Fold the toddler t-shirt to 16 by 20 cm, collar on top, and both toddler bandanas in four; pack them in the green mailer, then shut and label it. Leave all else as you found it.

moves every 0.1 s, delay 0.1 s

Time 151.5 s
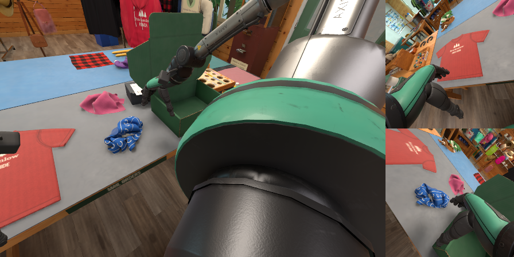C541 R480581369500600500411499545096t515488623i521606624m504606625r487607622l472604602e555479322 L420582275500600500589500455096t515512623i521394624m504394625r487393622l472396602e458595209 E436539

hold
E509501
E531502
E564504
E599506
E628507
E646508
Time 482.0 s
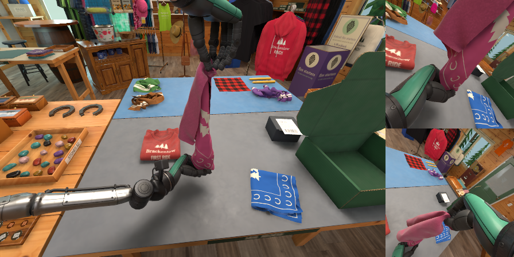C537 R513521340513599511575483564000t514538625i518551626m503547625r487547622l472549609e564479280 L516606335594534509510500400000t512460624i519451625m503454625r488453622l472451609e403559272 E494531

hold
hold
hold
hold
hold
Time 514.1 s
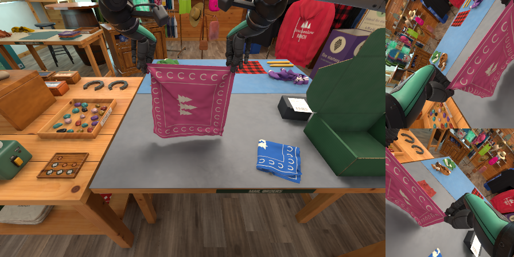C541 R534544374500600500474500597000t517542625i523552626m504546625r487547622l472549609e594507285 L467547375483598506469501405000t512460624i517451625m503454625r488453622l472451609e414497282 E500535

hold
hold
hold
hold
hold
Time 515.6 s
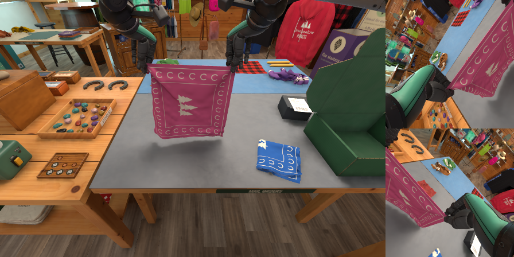C541 R534544374500600500474500597000t517542625i523552626m504546625r487547622l472549609e594507285 L467547375483598506469501405000t512460624i517451625m503454625r488453622l472451609e414497282 E500535

hold
hold
hold
hold
hold
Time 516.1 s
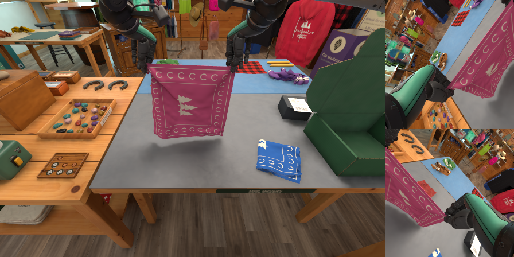C541 R534544374500600500474500597000t517542625i523552626m504546625r487547622l472549609e594507285 L467547375483598506469501405000t512460624i517451625m503454625r488453622l472451609e414497282 E500535

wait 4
R500503496e503498497 L500504496
R500507492e506498495 L500508492499500500500
R500511489 L500511489
R500513488 L499512488500500499500
R500514487 L500514487500500499500e491500494
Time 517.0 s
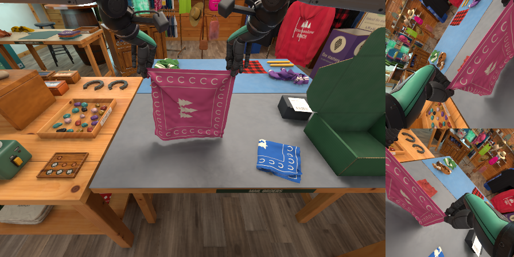C542 R534548371500600501474500597000t517542625i523552626m504546625r487547622l472549609e597506283 L467551371484599506469500405000t512460624i517451625m503454625r488453622l472451609e411498280 E500535

R501515485499499500500 L500515486e492499494
R501516483 L500516484499500499500e491500494
R501518482 L500518482e490502494
R500518481 L500519481
R499519480500499500500 L500519480500500499500
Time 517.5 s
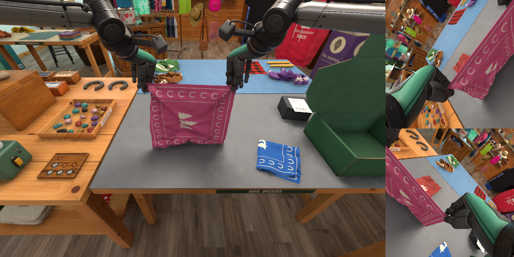C541 R534557363500600500473500596000t517542625i523552626m504546625r487547622l472549609e603509280 L467560363485599505469500405000t512460624i517451625m503454625r488453622l472451609e407498278 E500535

R500518479 L500518479
R500519478 L500519478499500499500
R500518477 L500519478e486513495
R500519476499499500500 L500519477498501499500
R500518476498498500500e510503491 L500519477
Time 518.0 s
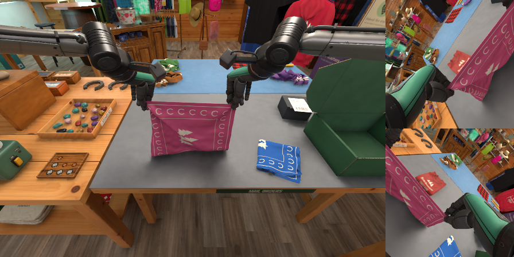C542 R534566351500600500473500596000t517542625i523552626m504546625r487547622l472549609e609512276 L467569352487599504469500405000t512460624i517451625m503454625r488453622l472451609e400503274 E500535

R500518476 L500518477498501499500
R500518476498499499500 L500518476498500500500
R500519475498499499500 L500519475497500500500e489511495
R500517476498498499500 L500518475e488515495
R500516476498498500500 L499517476498501499500
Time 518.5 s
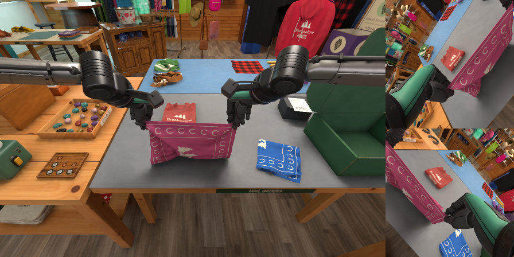C542 R534576338501600497469503595000t517542625i523552626m504546625r487547622l472549609e613514272 L467579338487599501468496405000t512460624i517451625m503454625r488453622l472451609e395508272 E500535

R500516476498499500500 L499516477498501499500
R500515476498499500500 L500515477498501500500
R500515477498499499500 L500515477498501500500
R500513479498498499500 L500514478498500500500
R500512480 L500512480498500500500
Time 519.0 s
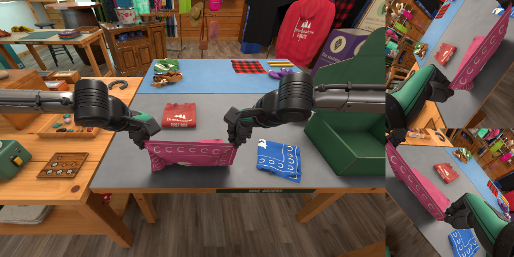C542 R534584327502600494467506594000t517542625i523552626m504546625r487547622l472549609e616517269 L467587327488599498467494406000t512460624i517451625m503454625r488453622l472451609e391512269 E500535

R500511480498499500500e505502494 L500511481498500500500
R500511481e503501496 L500510482498501499500e493514495
R500509484499499499500 L500509483
R500508486499499499500 L499508485
R500506488 L499506488499500500500
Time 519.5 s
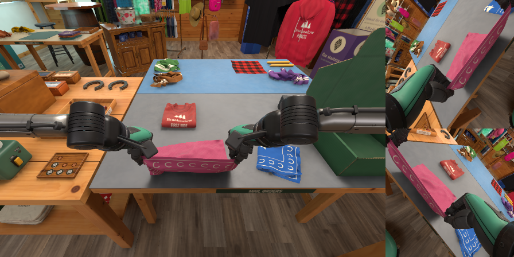C541 R534588319503600493466508594000t517542625i523552626m504546625r487547622l472549609e618519267 L467591319489599496466492406000t512460624i517451625m503454625r488453622l472451609e388517267 E500535

R501503492 L500504493
hold
R500500500
hold
hold
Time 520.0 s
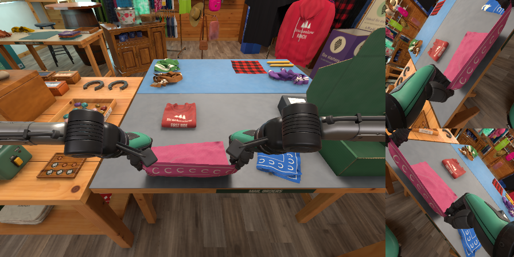C542 R534589317503600492466508594000t517542625i523552626m504546625r487547622l472549609e619520266 L467592317489599495466491406000t512460624i517451625m503454625r488453622l472451609e388518266 E500535

hold
R501500505499500500500 L500500502
R501500510 L501500505499499500500
R501501514499500500500 L501501508
R501502516499500499500 L501502509498498500500
R501503518498500499500 L501503510498498501500
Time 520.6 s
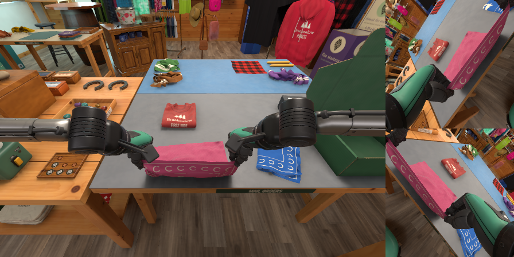C542 R535590322503599491467510594000t517542625i523552626m504546625r487547622l472549609e617519269 L468593320489599493468490406000t512460624i517451625m503454625r488453622l472451609e389517268 E500535

R500503519 L501503511498497501500
R500504520499501500500 L501504513
R500505521498501499500e490497512 L501505514499497500500
R500505522498501499500e488496513 L500506515498497500500
R500506522498501499500 L500507517497497500500
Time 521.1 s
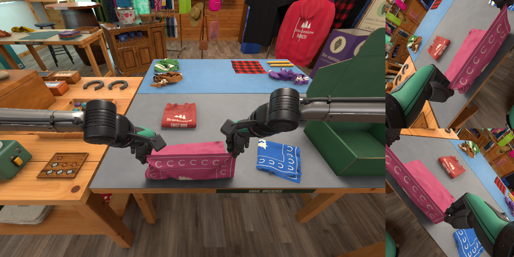C541 R535592332504599487468514594000t517542625i523552626m504546625r487547622l472549609e612518274 L468595326488599490472487405000t512460624i517451625m503454625r488453622l472451609e393517273 E500535

R500509522498501499500 L499509518497498501500
R499510522497501499500 L499509519497498501500e512498512
R499513522497501499500 L498511520497497500500
R498514522497501499500 L498513521496497500500
R498516521497502499500 L497515520496497500500
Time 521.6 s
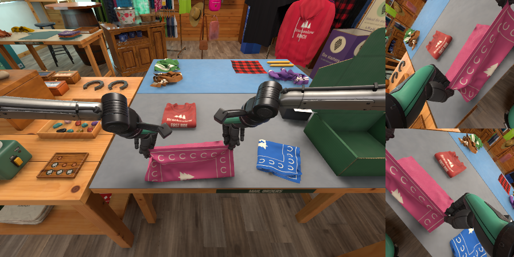C541 R534598343506598481470520593000t517542625i523552626m504546625r487547622l472549609e605520282 L467601336488598483477480405000t512460624i517451625m503454625r488453622l472451609e399518279 E500535

R498515521497502499500 L497514521497497500500
R498515520497501499500 L497514520497497500500
R498515519497501499500 L498514518497498500500
R499515518497501499500 L498513516497498500500
R499515517497501499500e483507511 L498513515497497500500
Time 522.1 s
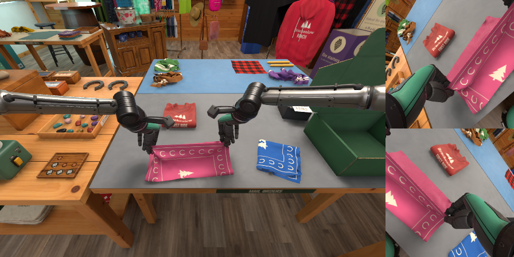C542 R533605352507597476472525593000t517542625i523552626m504546625r487547622l472549609e597525288 L466608345488597477480475405000t512460624i517451625m503454626r488453622l472451609e404522285 E500535

R499515516497501499500 L499513515497497500500
R498515515498501499500 L499513514497498500500
R498515513498501499500 L499513512497498500500
R498513512498501499500 L498511511498498500500
R499512511498501499500 L498510510498498500500
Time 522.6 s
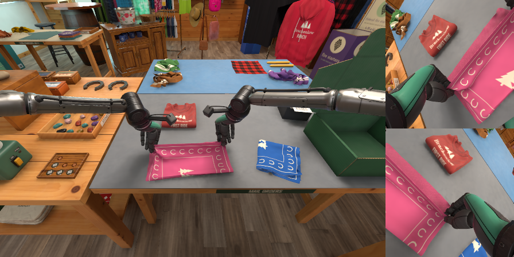C541 R532613360508595470474531591000t517542625i523552626m504546625r487547622l472549609e589530293 L466615352489595470485469406000t512460624i517451625m503454626r488453622l472451609e410526289 E500535

R499511510498501499500 L499509509498498500500
R499510508 L499509508498498500500
R499508506499501500500 L499507506e508502505
R500505503 L500504503
L500500501500500500500
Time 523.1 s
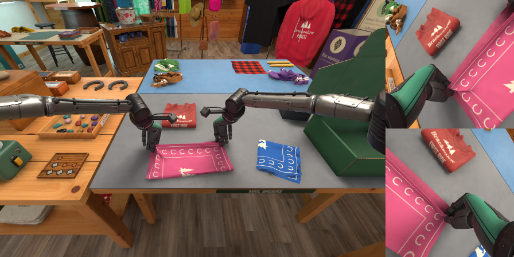C542 R532618364508594467476534591000t517542625i523552626m504546625r487547622l472549609e584534295 L465619355490594467487466407000t512460624i517451625m503454626r488453622l472451609e414528291 E500535

hold
R500499500
hold
R500500501 L500500501
R500500503 L499500503
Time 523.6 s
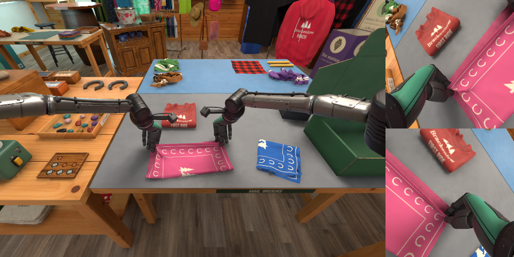C542 R532618364508594467476534591000t517542625i523552626m504546625r487547622l472549609e584534295 L465619356490594467487466407000t512460624i517451625m503454626r488453622l472451609e414528292 E500535

R500500505 L499500504
R500499506 L499500504
R500499504 L499499503
hold
L500499500
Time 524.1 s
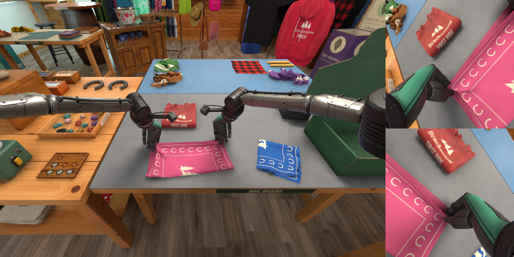C542 R532618366508594467476534591000t517542625i523552626m504546625r487547622l472549609e582535296 L465619357490594467487466407000t512460624i517451625m503454626r488453622l472451609e415529292 E500535

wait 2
R500500501t500517492i497489495m500498498r500502500l500502500 L500500501t505483493i502511495m501502497r499498500l500498501
R501500502t499502497i498501499m500509500r499512501l498509501 L499500501t504497498i503499500m500491500r499489501l498490501
Rt499485499i499515500m500518501r500521501l499520501 L499500501t503513500i503483501m500480500r499476502l499479501
R500499501t499478500i499518499m500521501r499521500l500522500 L499499501t502519500i502478501m500476501r500478500l500477500
R500499501t499479501i499517499m500515500r501513499l501514499 L500499502t501520501i501481500m501483500r501485499l502485499
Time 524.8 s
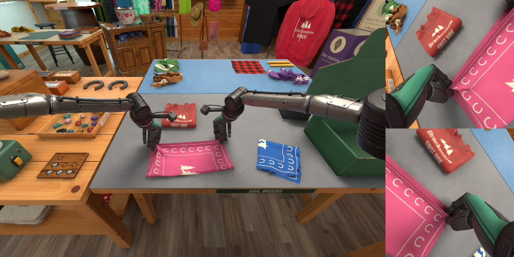C542 R532618367508594467476534591008t516536623i522560626m504558625r487562623l471563611e582535296 L465619358490594467487466407009t515465624i520442626m503440625r486436623l470437611e415529292 E500535

Rt499489501i499508500m500511500r501507499l501507499 Lt500510500l502493499
R500500501t500497500m500506500l501503499 L500500501
L500500501
R500500502 L499499501
L499499501
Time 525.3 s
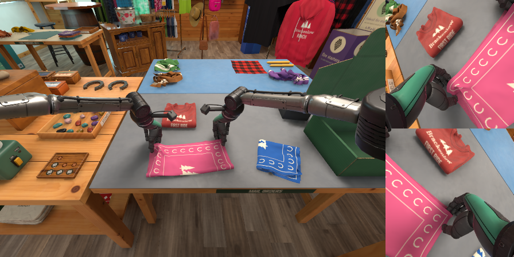C542 R532618367508594467476534591036t515521624i521572626m504573625r488573622l472574609e581536296 L465619358490594467487466407036t515479624i521428626m504427625r488427622l473426610e415529292 E500535

R501499503502500500500 L498499503502500500500
R502499504504500501500 L497500505504500499500
R503499507506500502500 L495499507506499499500
R503499507507500502500e506496498 L494499508508499498500
R504499508509500502500 L494499509509500498500
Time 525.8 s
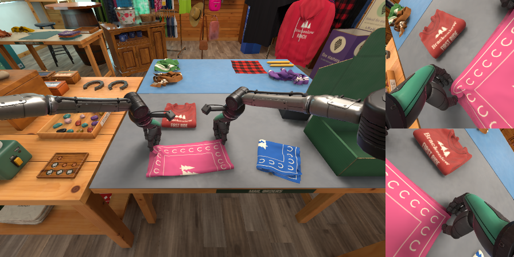C542 R533618370507596473475528593036t515521624i521572626m504573625r488573622l472574609e583535296 L463619361491596473487472405036t515479624i521428626m504427625r488427622l473425610e413529291 E500535

R504498508509500502500 L493498509509500498500
R503497509509499503500 L492496510509501497500
R503494509509498503500 L492494511509502496500
R503490507509496503500 L493491509509504496500
R504487504508494502500 L496487505508506496500
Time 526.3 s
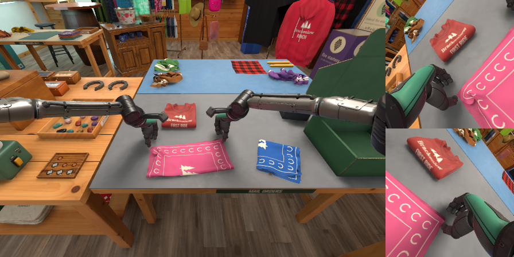C541 R535616375503599490471511595036t515521624i521572626m504573625r488573622l472574609e588534294 L460617367497599490483489402036t515479624i521428626m504427625r488427622l473425610e408529288 E500535

R505484500506491502500 L498483501506509497500
R505482496504489502500 L500482497504512498500e489492492
R505480493503488502500 L502480495503513499500
R506480490502488501500e518490489 L503478493502513499500
R506479488502489501500 L503478491502512499500
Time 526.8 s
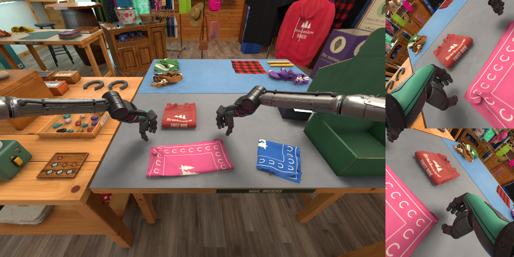C542 R537608374501600497456503590036t515521624i521572626m504573625r488573622l472574609e596531289 L460608367499600497466497406036t515479624i521428626m504427625r488427622l473425610e402526284 E500535

R505479487502490501500 L504479489502512499500
R505482486501492501500 L504481488502510499500
R504484488501493501500 L505483490501508499500
R503491492 L503490494
hold
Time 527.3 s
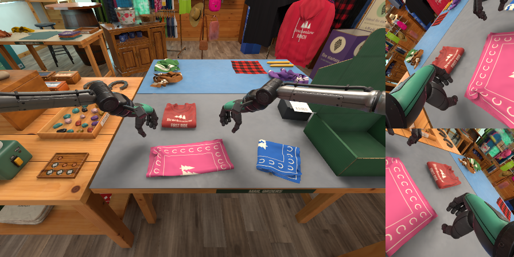C541 R539599368500600501443499582036t515521624i521572626m504573625r488573622l472574609e604528284 L462599362500600500450500413036t515479624i521428626m504427625r488427622l473425610e397524279 E500535

hold
L500500500
hold
L500500498500498500500i500501500r500503500l500503500
L500500497500495500500t501494499i500504499m500502499
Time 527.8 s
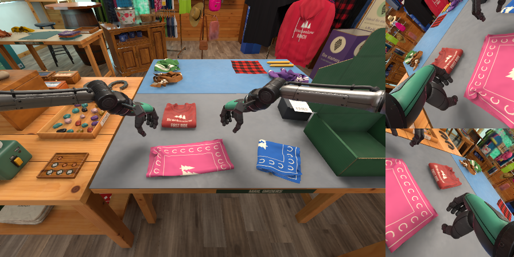C541 R539599368500600500443500582036t515521624i521572626m504573625r488573622l472574609e604528284 L462599362500600500450500413036t515479624i521428626m504427625r488427622l473426610e397523279 E500535

L501500497501491500500t500498501i500503500m500502500l500501500
L501500496501488500500t500497500i500502500m500501500l500501500
L501502495501486500500t501491499i500505499m500503500e502495501
R500499500 L501503494500485500500t500499500i500501500m500501500
L503504493501484500500i500499500m500501500
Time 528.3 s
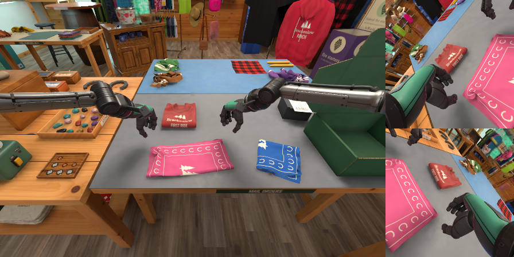C541 R539599368500600500443500582036t515521624i521572626m504573625r488573622l472574609e604528284 L462600360500600501467501406025t516472624i521433625m504430625r488430622l472428610e397522279 E500535

L502506493501482500500t499505501
L502507493501481500500
L502508493500480500500t500501500
L503510493501480500500
L503511493501480500500e511504510
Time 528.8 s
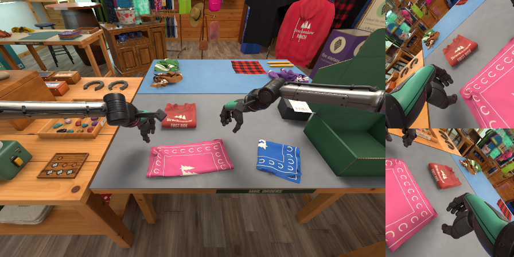C541 R539599368500600500443500582036t515521624i521572626m504573625r488573622l472574609e604528284 L463603356500600503502503400030t515476624i521431625m504430625r488430622l472429610e400525282 E500535

L503513493501481500500e514504512
L503513494501481500500
L503515494501482500500
L503514494501482500500
L503516494500486501500
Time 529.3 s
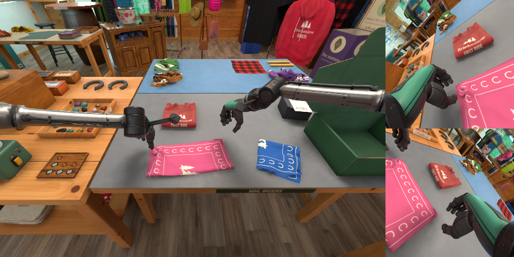C542 R539598368500600500443500582036t515521624i521572626m504573625r488573622l472574609e604528284 L465610353499600504534505406030t515476624i521431625m504430625r488430622l472429610e406528287 E500535

L502519495500491501500
L502521496500496500500
L502523496e507509504
L501518497
L501509498
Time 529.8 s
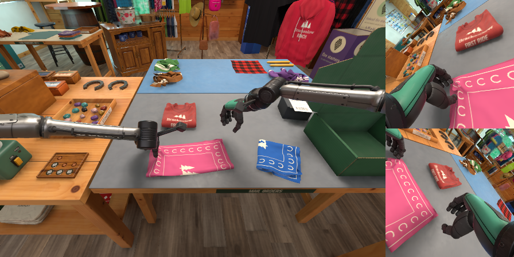C541 R539599368500600501443500582036t515521624i521572626m504573625r488573622l472574609e604528284 L466621351498600504542505409030t515476624i521431625m504430625r488430622l472429610e410533290 E500535

hold
L500500500
hold
Lt500504500i500496500m500497500r500497500l500496500
L499500501t500511500i500491500m500491500r500491500l500491500
L499501503499500500500t500517500i500488500m500488500r500488500l501490500
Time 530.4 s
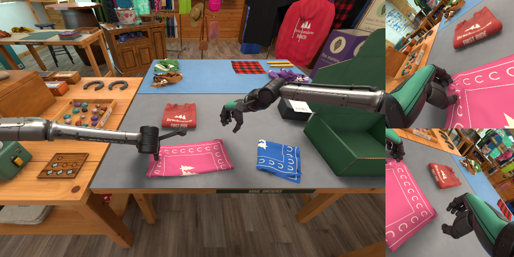C541 R539599368500600500443500582036t515521624i521572626m504573625r488573622l472574609e604528284 L466621351498600504542505409041t515481624i521425625m504425625r488424622l472422610e410533290 E500535

L498501504t501516500l500492500
L499501503t501513500l500495500
L498501503
L498500503
L498500503t500501500
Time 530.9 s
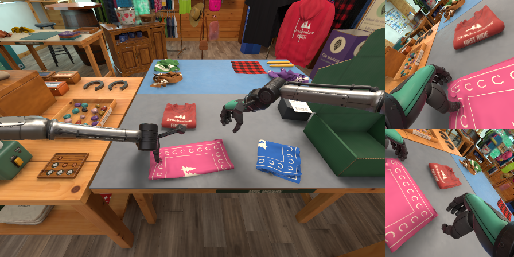C541 R539599368500600500443500582036t515521624i521572626m504573625r488573622l472574609e604528284 L465621353498600503542503409062t515495624i521418625m504418625r488417622l472415610e411534290 E500535

L499500503500500499500t500498500
L499500502t500496500
L499500501500500500500t500495500
Lt500495500
Lt500495500
Lt500495500
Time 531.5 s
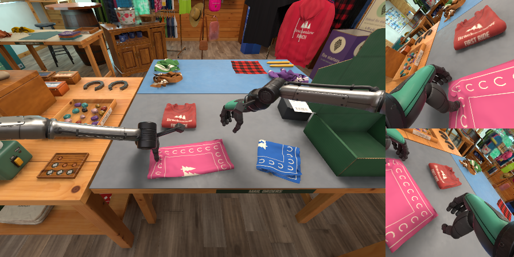C541 R539599368500600500443500582036t515521624i521572626m504573625r488573622l472574609e604528284 L464621354499600503542503409056t515489624i521418625m504418625r488417622l472415610e410534290 E500535

Lt500496500
Lt500496500
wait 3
L500496499t500495500i500504500m500504500r500504500l500502500
L501492499499500500500t500491500i500510500m500509500r500510500l500508500
L501489499t500489500i500512500m500512500r500512500l500510499
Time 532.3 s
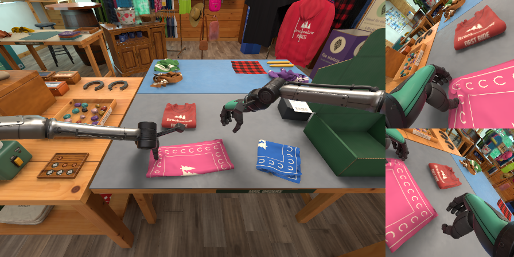C541 R539599368500600500443500582036t515521624i521572626m504573625r488573622l472574609e604528284 L465619354499600502542502409041t515481624i521425625m504424625r487424622l472421610e410533290 E500535

L501489498499500499500t500499500i500501500m500499500r500505500l500506499
L501492497t500493499i500502500m500501500r500504500l500505500
L502495496t500499500i500503500m500504500r500503500
L502498495499500500500t500498500m500505500l500504500
L503500494t500499501i500503500m500505500l500502500
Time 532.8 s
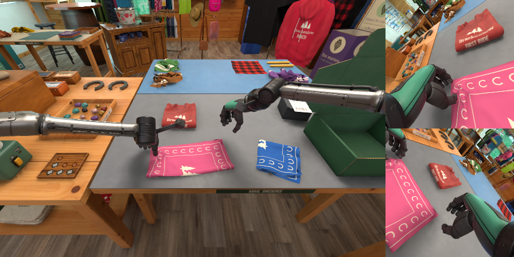C541 R539599368500600500443500582036t515521624i521572626m504573625r488573622l472574609e604528284 L465616352500600501542501409031t515476624i521430625m504430625r488431622l472428609e409532289 E500535

L502502495t500494499i500503499m500501499
L502504497t500499500i500501500m500502500
L500507499t500496499i500503500
L500509499t501491498i500505499m500503500
L500510499t500502500i500499500m500500501e503502502
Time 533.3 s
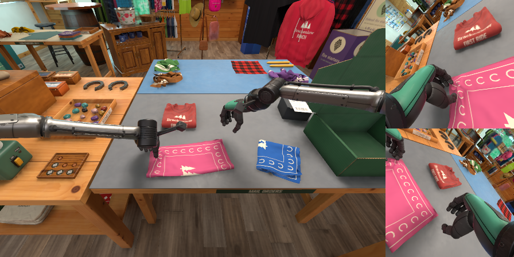C541 R539599368500600500443500582036t515521624i521572626m504573625r488573622l472574609e604528284 L466619351500600501542501409021t516470623i521435625m504432625r488431622l472429609e409533289 E500535

L500509499t499505501m500499500
L500505500
hold
hold
hold
L500501501t500509501i500492501m500493501r500494500l500494500
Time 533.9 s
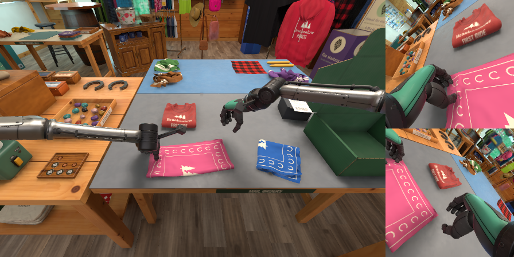C541 R539599368500600500443500582036t515521624i521572626m504573625r488573622l472574609e604528284 L466621351500600501542501409026t515473624i521432625m504432625r488431622l472429609e410533290 E500535

L499501502t500517500i500485500m500485500r500488500l500488500
L498501503t500522500i500480500m500480500r500488500l501490500
L498501503t500520499i500482499m500483499r500491499l501493500
L498501503t500514499i500488499m500489499l500495500
L499500503r500498500
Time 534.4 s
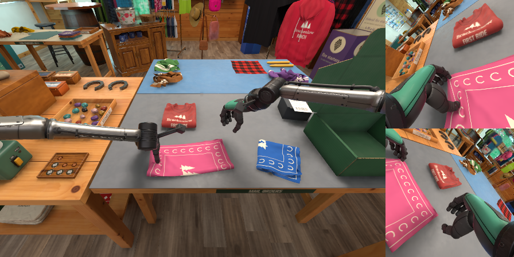C541 R539599368500600500443500582036t515521624i521572626m504573625r488573622l472574609e604528284 L465621352500600501542501409074t515498624i521409625m504409624r487417621l473415610e410533290 E500535

L499500503t500493501i500504501m500501501r500501500l500501500
L499500503t501481500i500511501m500507501
L498500503t501473498i500515500m500509500
L498500503
Lt501486498i500509499m500508499r500505500l500505500
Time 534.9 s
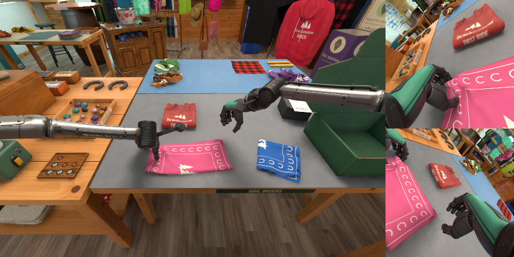C541 R539599368500600500443500582036t515521624i521572626m504573625r488573622l472574609e604528284 L465621354500600500542500409040t516475623i521422625m504417625r488418621l473417610e410534290 E500535

Lt500496500i500506500m500507500r500508500l500508500
L500500500t500501501m500506500r500509500l500508500
Lt499504501m500504500r500507500l500506500
Lr500506500l500505500
Lt500503501m500502501
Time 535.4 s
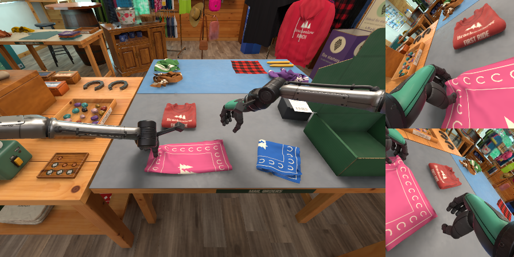C541 R539599368500600500443500582036t515521624i521572626m504573625r488573622l472574609e604528284 L465621354500600501542501409031t515473623i521428625m504425624r488429621l473427610e410534290 E500535

Lt500503501
L499495500t500503501
L499487502t500505501i500499500r500497500l500497500
L499481503500501500500t500505501i500498501m500499500r500495500l500495500
L499481502500504500500t500504501r500495500l500495500
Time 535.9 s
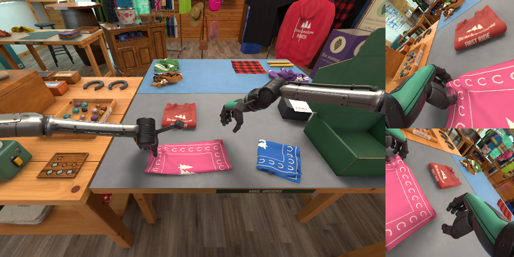C541 R539599368500600500443500582036t515521624i521572626m504573625r488573622l472574609e604528284 L464616354500600500541501409037t515479624i521427625m504426625r488427621l473425610e409532289 E500535

L499484501500508500500t500503500e492489495
L500485500500512500500i500499500e490489493
L501487500500515500500e489490492
L501487500500517500500
L502488499500518500500
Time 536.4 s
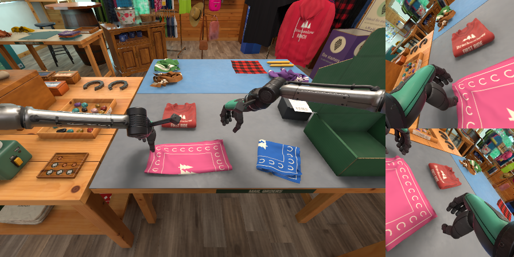C542 R539599368500600500443500582036t515521624i521572626m504573625r488573622l472574609e604528284 L464610355500600501521501402040t515481624i521425626m504425625r488426621l473423610e404527286 E500535

L503487499500518500500
L504488499500518500500
L504489499500519500500
L505491498500519500500e493493493
L506491497500518500500e496492495
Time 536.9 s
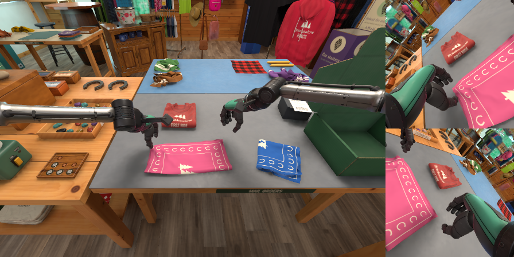C542 R539599368500600500443500582036t515521624i521572626m504573625r488573622l472574609e604528284 L466604354499600501489501401041t515481624i521425626m504425625r488426621l473423610e400524282 E500535

L507492497500518499500
L508494496500518499500
L508496496500517500500
L509497496500516500500
L508497496500514500500
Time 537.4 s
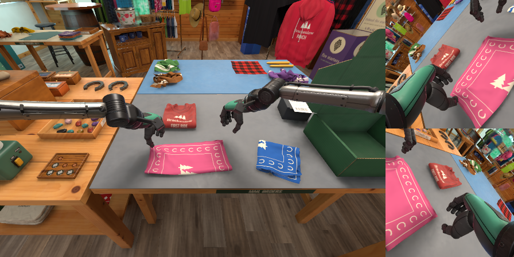C541 R539599368500600500443500582036t515521624i521572626m504573625r488573622l472574609e604528284 L471602352500600501457501410041t515481624i521425626m504425625r488426621l473423610e398523280 E500535

L508498496500513500500
L508498496499512500500
L508499496499510500500
L506499497500507500500
hold
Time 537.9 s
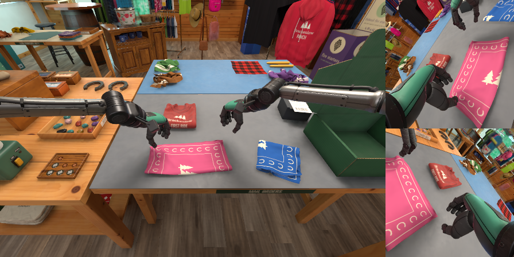C541 R539599368500600500443500582036t515521624i521572626m504573625r488573622l472574609e604528284 L474602351499600500443500418041t515481624i521425626m504425625r488426621l473423610e399522281 E500535

hold
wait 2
B506501500
B514501500
B523502500
B528502500
